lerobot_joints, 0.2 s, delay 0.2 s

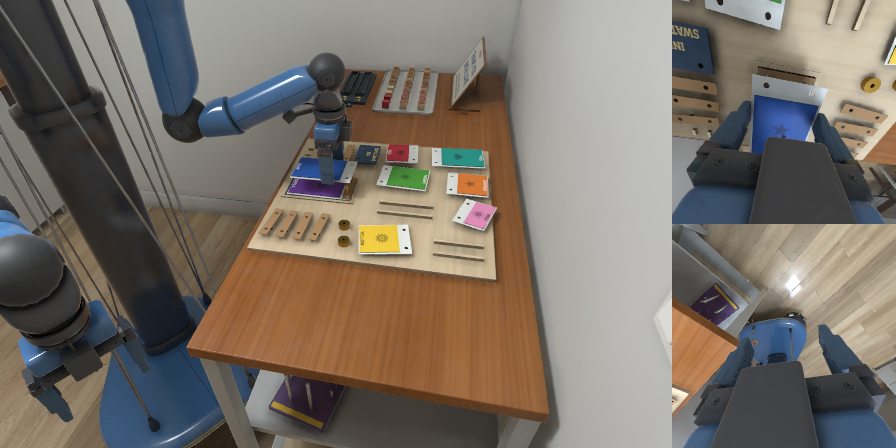R joints -7 9 105 0 -114 7, 474 -166 90, 0 0 -100, 0 -100 0, 94. L joints 50 -10 123 0 -112 -14, 262 428 74, 0 0 -100, 58 -81 0, 89. Torso joints 730. Base. Camera 940 -117 626, -60 48 -64, 66 75 -5
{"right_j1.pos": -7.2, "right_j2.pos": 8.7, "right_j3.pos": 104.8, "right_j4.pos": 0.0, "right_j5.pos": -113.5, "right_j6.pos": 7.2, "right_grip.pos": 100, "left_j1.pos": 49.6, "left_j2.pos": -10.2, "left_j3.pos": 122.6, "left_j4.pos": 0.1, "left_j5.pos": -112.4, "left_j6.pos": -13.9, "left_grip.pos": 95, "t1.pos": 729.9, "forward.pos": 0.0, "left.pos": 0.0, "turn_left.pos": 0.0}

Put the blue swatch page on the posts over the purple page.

{"right_j1.pos": -7.2, "right_j2.pos": 8.6, "right_j3.pos": 104.9, "right_j4.pos": 0.0, "right_j5.pos": -113.5, "right_j6.pos": 7.2, "right_grip.pos": 100, "left_j1.pos": 50.1, "left_j2.pos": -10.5, "left_j3.pos": 122.6, "left_j4.pos": 0.0, "left_j5.pos": -112.2, "left_j6.pos": -14.4, "left_grip.pos": 90, "t1.pos": 729.9, "forward.pos": 0.0, "left.pos": 0.1, "turn_left.pos": 0.0}
